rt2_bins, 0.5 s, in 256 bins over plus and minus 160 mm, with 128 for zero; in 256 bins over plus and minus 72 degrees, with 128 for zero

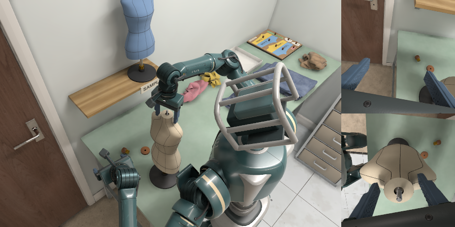R 344 97 467, 0 -1 -100, 95 30 0, 70. L 373 357 364, 75 -11 -65, -14 -99 0, 100. Base. Camera -131 559 1201, 47 -48 -74, -68 -73 4

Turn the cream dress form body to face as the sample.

0 128 127 128 128 128 128 146 128 128 128 128 128 128 22 128 128 128
